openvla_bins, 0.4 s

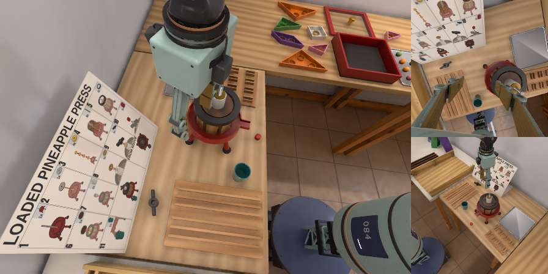R -28 -52 497, -6 43 90, 51 -76 40, 99. Base. Camera 680, 8 -44 -89

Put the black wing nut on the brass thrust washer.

85 203 151 132 103 76 144 128 128 128
